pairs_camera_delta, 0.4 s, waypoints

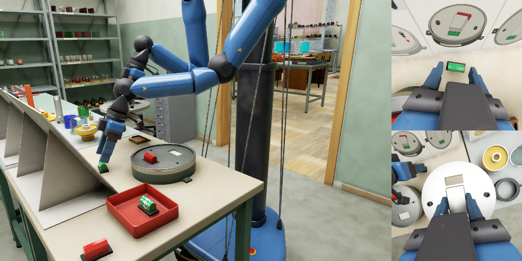R -275 -121 1063, -33 94 5, -57 -24 78, 44. L -303 79 888, -36 93 11, -44 -27 86, 63. Base. Camera 399, -2 -95 -31

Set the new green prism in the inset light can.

R: position x=+1 y=-3 z=-1 rotation rx=-0.1 ry=-0.1 rz=+0.2 grip=-9 | L: position x=-4 y=+26 z=+6 grip=-29 | base forward=+0 left=+0 turn_left=+0.0
